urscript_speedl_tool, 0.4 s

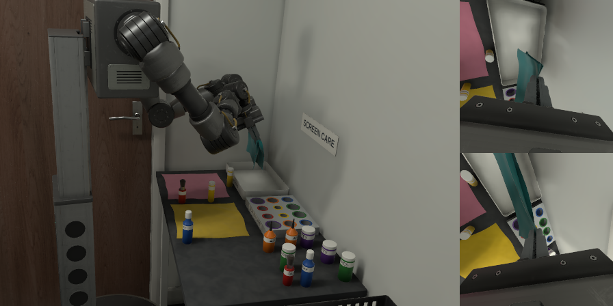R 145 530 1602, 47 88 4, 88 -48 7, 3. L 129 531 1772, 46 88 4, 88 -47 7, 3. Base. Camera 797, 3 34 94, 100 -7 0

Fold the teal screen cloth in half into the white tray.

speedl(in_tool([-0.002, -0.001, 0.000, 0.00, 0.00, 0.00]), a=5) # right
rq_move(253) # right
speedl(in_tool([-0.002, 0.001, 0.000, 0.00, 0.00, 0.00]), a=5) # left
rq_move(254) # left
set_base([0.000, 0.000, 0.334])
